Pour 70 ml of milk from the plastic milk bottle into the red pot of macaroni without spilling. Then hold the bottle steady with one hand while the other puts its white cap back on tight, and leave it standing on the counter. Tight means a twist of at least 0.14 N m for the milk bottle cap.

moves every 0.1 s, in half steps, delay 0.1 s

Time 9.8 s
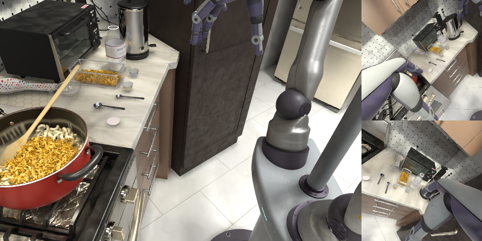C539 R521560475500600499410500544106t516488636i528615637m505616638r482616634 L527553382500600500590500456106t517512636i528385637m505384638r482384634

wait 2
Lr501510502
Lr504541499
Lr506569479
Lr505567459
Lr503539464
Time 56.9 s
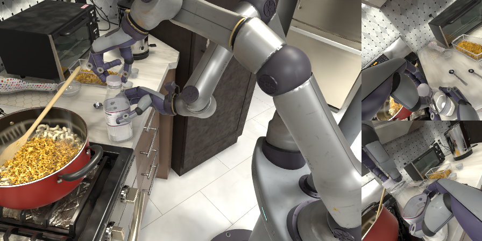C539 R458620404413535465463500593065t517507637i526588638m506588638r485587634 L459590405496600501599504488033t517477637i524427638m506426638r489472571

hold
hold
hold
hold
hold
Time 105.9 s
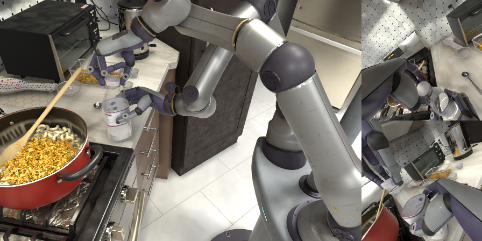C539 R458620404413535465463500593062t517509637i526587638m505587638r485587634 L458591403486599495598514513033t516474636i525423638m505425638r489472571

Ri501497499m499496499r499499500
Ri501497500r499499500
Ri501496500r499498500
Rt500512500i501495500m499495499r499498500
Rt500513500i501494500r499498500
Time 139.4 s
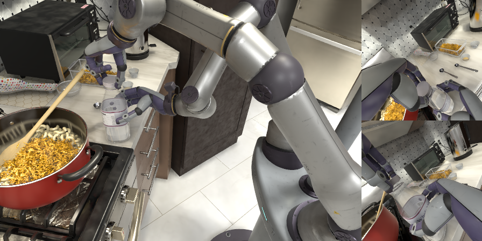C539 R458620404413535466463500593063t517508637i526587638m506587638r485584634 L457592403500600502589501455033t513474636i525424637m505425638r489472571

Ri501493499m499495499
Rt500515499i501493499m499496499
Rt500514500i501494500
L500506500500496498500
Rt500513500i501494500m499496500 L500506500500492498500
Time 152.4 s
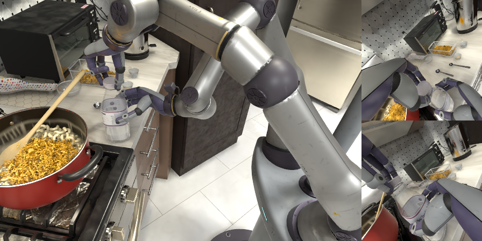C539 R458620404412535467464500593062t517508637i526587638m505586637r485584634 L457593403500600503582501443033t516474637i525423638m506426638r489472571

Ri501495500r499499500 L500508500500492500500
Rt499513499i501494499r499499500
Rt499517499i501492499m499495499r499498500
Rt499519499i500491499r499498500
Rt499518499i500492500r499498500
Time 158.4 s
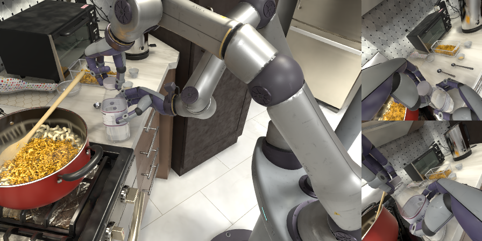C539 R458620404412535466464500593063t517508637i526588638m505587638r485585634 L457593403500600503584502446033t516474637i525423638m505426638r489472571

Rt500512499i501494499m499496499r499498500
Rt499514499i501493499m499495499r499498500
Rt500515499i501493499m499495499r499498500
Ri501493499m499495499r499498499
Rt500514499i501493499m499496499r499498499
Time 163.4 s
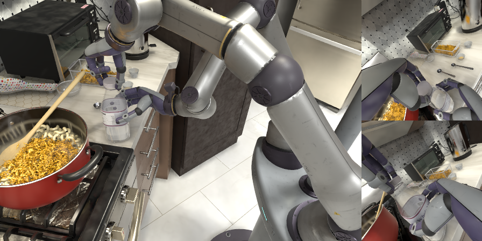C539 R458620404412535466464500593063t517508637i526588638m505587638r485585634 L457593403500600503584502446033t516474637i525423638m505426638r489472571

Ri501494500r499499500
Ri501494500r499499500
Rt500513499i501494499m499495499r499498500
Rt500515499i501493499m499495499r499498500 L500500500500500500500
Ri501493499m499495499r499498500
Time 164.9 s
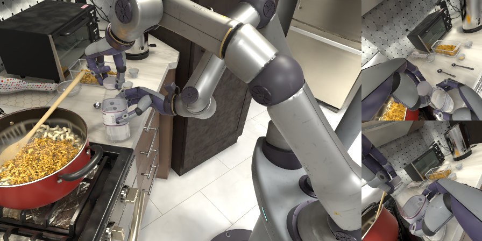C539 R458620404412535466464500593062t517508637i526588638m505587637r485584634 L457592403500600503585502447035t517475637i525422638m505425638r489472571

Ri501494500r499499500 Lt499501500i500499500m500498500
Rt500511500i501494500m499496500r499499500 Lt499502500i500498500m500498500
Rt500512500i501494500m499496500r499499500 Lt499503500i500497500m500497500
Rt500514499i501493499m499495499r499498500 Lt500507500i501492500m500492500r500499507
Ri501492499m499494499r499498499 Lt500505500i500495500r500499510
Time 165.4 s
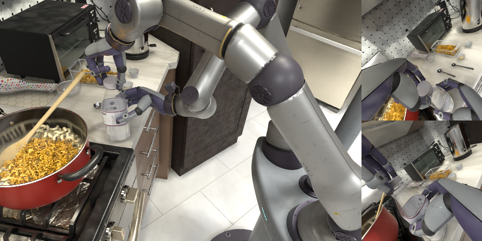C539 R458620404413535466464500593063t517508637i526588638m505587638r485585634 L457592403500600503585502447044t516479637i525417638m506420638r489472572

Ri501493499r499498499 Li500498500r500498510
Ri501493500m499495499r499498500 Lr500498509
Rt500512500i501494500m499495499r499499500 Lr500499507
Rt500511500i501494500m499496499r499499500 Lr500499505
Rt500510500i501495499m499496499r499499500
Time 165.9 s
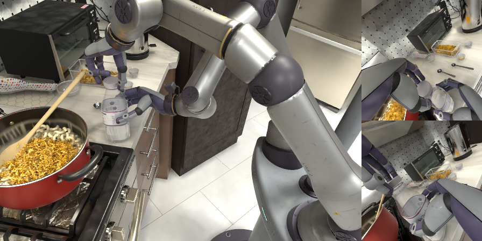C539 R458620404413535466464500593062t517508637i526588638m506587638r485585634 L457592403500600503585502447051t516482637i526415638m506415638r489470587

Ri501495499m499496499r499499500
Rt500512500i501494499m499495499r499499500 Lr500500501
Rt500513500i501493500m499495499r499498500
Rt501515500i500492500m499494499r499498500
Rt501515499i500492499r499498500
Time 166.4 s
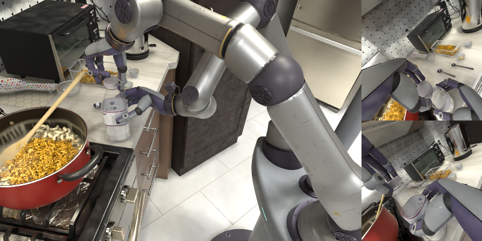C539 R458620404413535466464500593063t517508637i526588638m505587638r485585634 L457592403500600503585502447051t516482637i526415638m506415638r489469588

Rt501516499i500491499m499494499r499498500
Rt501517499i500491499m499494499r499498499 L500500500500498500500
Rt501515499i500492499m499494498r499498499 L500504502496486498500
Rt500514499i501492499m499494498r499498500 L500506504494474498500
Rt501513499i501493499r499499500 L500504504496466500500
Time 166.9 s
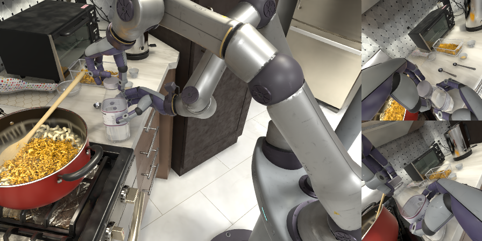C539 R458620404413535466464500593062t517509637i526587638m506587637r485584634 L457593403501600501590500456051t516482637i526415638m505415638r489469588

Rt501512499i501494499m499496499r499499500 L500498500498464500500
Ri501494500r499499500 L500496500498464500500
Rt501511500i501495500r499499500 L500498500498466500500
Rt500510500i501495500m499496499r499499500 L500498500500466500500
Ri501495500m499496500r499499500 L500500500500464500500
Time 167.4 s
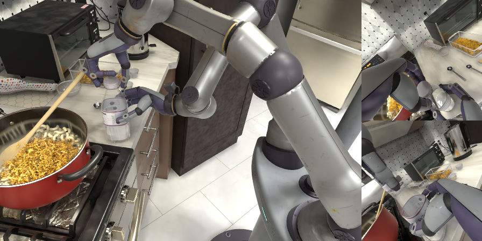C539 R458620404413535466464500593063t517508637i526588638m505587637r485585634 L457593403501600500599499488051t516482637i526415638m506415638r489469588

Rt500511500i501494500m499496500r499499500 L500500500500464500500
Rt500513499i501493499m499495499r499499500 L500500502500468500500
Rt501513500i501493500m499495499r499499500 L500502500498480500500
Ri501493500m499495499r499499500
Rt501512500i501494500m499495499r499499500
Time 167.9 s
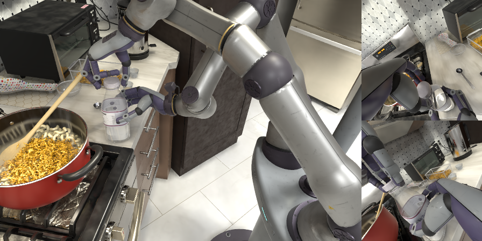C539 R458620404413535466464500593063t517508637i526588638m506587638r485585634 L457593403501600500599499511051t516482637i526415638m505415638r489469588

Ri501494499m499495499r499499500 L500500500
Ri501493499m499495499r499499500
hold
Rt501513499i501493499r499498500
Ri501493499r499498500
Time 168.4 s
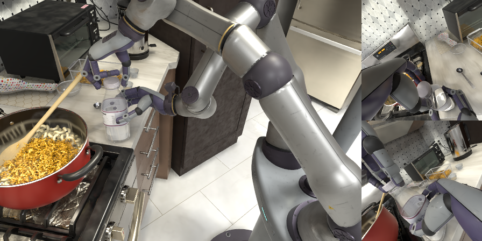C539 R458620404413535466464500593063t517508637i526588638m505587638r485585634 L457593403501600500599499511051t516482637i526415638m506415638r489469588

Ri501493500m499495499r499498500
Rt501512500i501494500m499495499r499498500
Ri501494500m499495499r499498500
Rt500510500i501494499m499495499r499498500
Ri501495499m499496499r499498500
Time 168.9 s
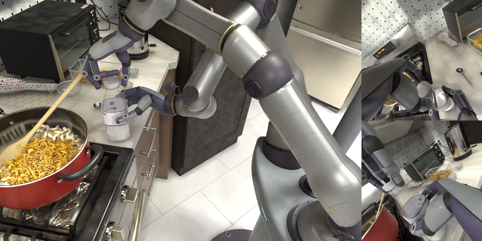C539 R458620404413535466464500593063t517508637i526588638m505587638r485584634 L457593403501600500599499511051t516482637i526415638m506415638r489469588

Rt501511500i501494500m499495499r499498500
Rt501513500i501494500m499495499r499498499
Rt501514500i501493500m499495499r499498499
Ri501493499m499495499r499498500
Ri501492499m499495499r499499500
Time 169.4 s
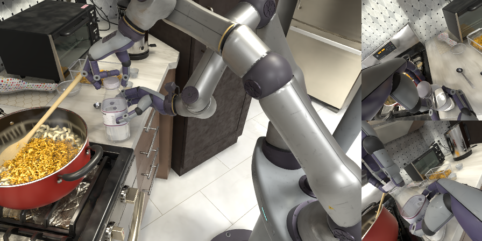C539 R458620404413535466464500593063t517508637i526588638m505587638r485584634 L457593403501600500599499511051t516482637i526415638m506415638r489469588

Rt501516499i500492499m499494499r499499500
Ri500492499m499494499r499498500
Ri501492499m499494498r499498500
Rt500514499i501492499m499494498r499498500
Rt500513499i501493499r499498500
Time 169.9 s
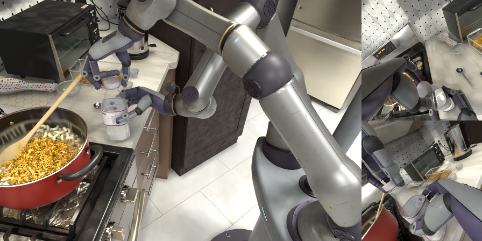C539 R458620404413535466464500593062t517509637i526588638m506587637r485584634 L457593403501600500599499511051t516482637i526415638m505415638r489469588

Ri501493499m499495499r499498500
Rt501513499i501494499m499496499r499498500
Rt501512500i501495500r499498500
Rt501511500i501495500m499496499r499499500
Ri501495500m499496499r499498500
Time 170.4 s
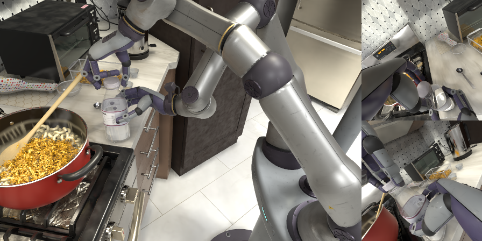C539 R458620404413535466464500593062t517508637i526588638m505587637r485584634 L457593403501600500599499511051t516482637i526415638m506415638r489469588

Rt500512500i501494500r499498499
Rt500514499i501493499m499495499r499498499
Rt500515499i501492499m499495499r499498500
Ri501492499m499494499r499499500
Ri501493499m499495499r499499500
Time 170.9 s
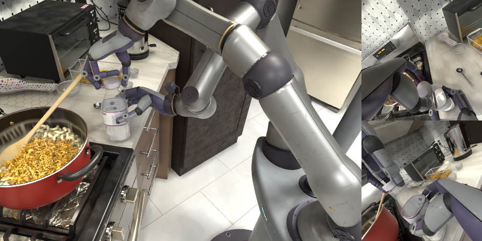C539 R458620404413535466464500593062t517509637i526588638m506587637r485584634 L457593403501600500599499511051t516482637i526415638m506415638r489469588

Rt501514499i501493499m499495499r499498500
Rt501513500i501493500m499495499r499498500
Rt500512500i501494500m499495499r499498500
Rt500511500i501494500m499495499r499498500
Ri501494499m499495499r499498500
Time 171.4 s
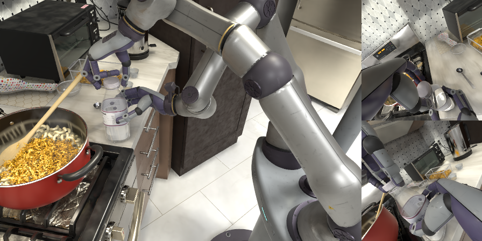C539 R458620404413535466464500593062t517508637i526588638m505587637r485584634 L457593403501600500599499511051t516482637i526415638m506415638r489469588

Rt501514499i501493499m499495499r499498500
Rt501515499i501493499m499495499r499498499
Ri501493500m499495499r499498499
Ri501493499m499495499r499498500
Rt500513500i501493500m499495499r499499500
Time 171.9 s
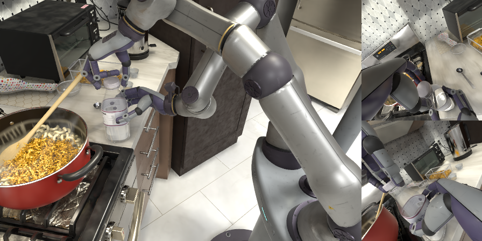C539 R458620404413535466464500593062t517509637i526588638m506587637r485584634 L457593403501600500599499511051t516482637i526415638m506415638r489469588

Rt500512500i501493500m499495499r499499500 L500496500
Rt500511500i501494500m499495499r499499500 L500492500500498502500
Rt500512499i501494499m499495499r499499500 L500492500
Rt501514499i501493499m499495499r499498500 L500496500500500500500
Rt501515499i501492499m499495499r499498500
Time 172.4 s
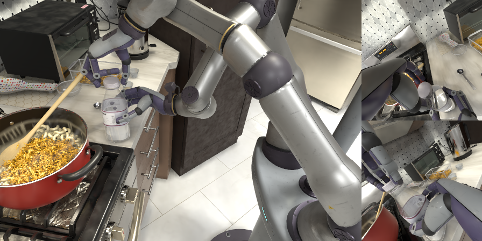C539 R458620404413535466464500593062t517508637i526588638m506587637r485585634 L457591403500600500599500512051t516482637i526415638m506415638r489469588

Ri501493499m499495499r499498500
Rt500513499i501493499m499495499r499498500
Ri501494500m499495499r499498500
Rt500512500i501494500m499495499r499498500
Rt501510500i501495500m499496499r499498500 Lt500494500i500505500m500506500
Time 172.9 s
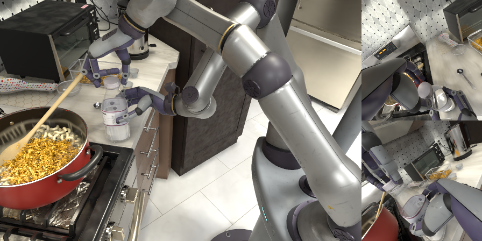C539 R458620404413535466464500593062t517509637i526588638m506587637r485584634 L457591403500600500599500511051t516482637i526415638m505415638r489469588

Ri501495500m499496499r499498499
Ri501495500r499498499 Lt500494500i500505500m500506500
Rt500512499i501493499m499495499r499498500 Lt500495500i500505500m500506500
Rt500513499i501493499m499495499r499499500 Lt500500499i500505500m500506500
Ri501493499m499495499r499499500 Li500505500m500506500
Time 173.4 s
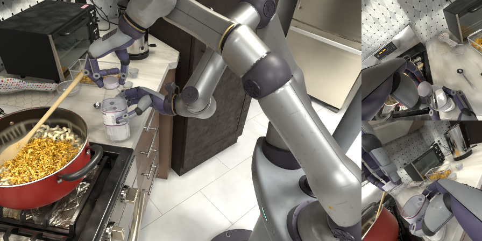C539 R458620404413535466464500593063t517508637i526588638m506587637r485584634 L457591403500600500599500511037t516477637i525422638m506424638r489469588

Rt500513500i501494500m499495499r499499500 Lt500495499i500501500m500502499
Rt500512500i501494500m499495499r499499500 Lt501487498i500502499m500503498r500501497
Rt501511500i501495500m499496499r499499500 Lt501481496i500505498m500505497r500502495
Ri501494499m499496499r499499500 Lt501482496i499507498m500507497
Rt500511500i501494499m499495499r499498500 Li499508498m500508497r500501495
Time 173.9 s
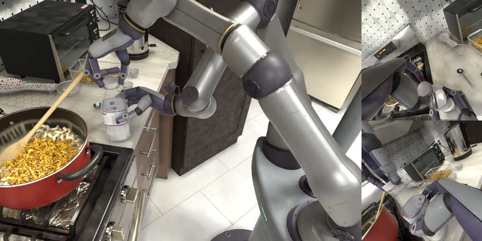C539 R458620404413535466464500593063t518508637i526588638m505587637r485585634 L457592403500600500599500511034t517474636i525423638m505425638r489471584

Ri501493499m499495499r499498500 Lt501485497r500501495
Rt500513500i501493500m499495499r499498500 Lr500501495
Rt500514499i501493499m499495499r499498500 Lr500501495
Rt500515499i501492499m499494499r499498500 Lr500501495
Ri501492499m499494499r499498499 Lr500501495
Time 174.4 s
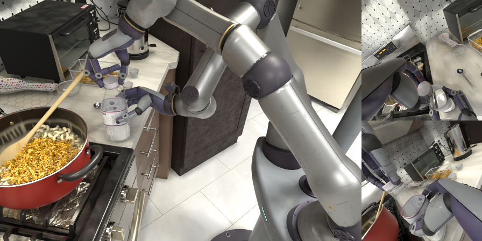C539 R458620404413535466464500593062t518509637i526588638m506587637r485584634 L457592403500600500599500511034t517474637i525423638m505425638r489473576

Ri501492500m499494499r499498499
Rt499513500i501493500m499495499r499498500 L500500500500504500500r500500497
Rt499511500i501494500m499496499r499499500 L500500500500514500500
Ri501494500r499499500 L500500500500524500500r500499498
Ri501494499m499496499r499499500 L500500500500528500500
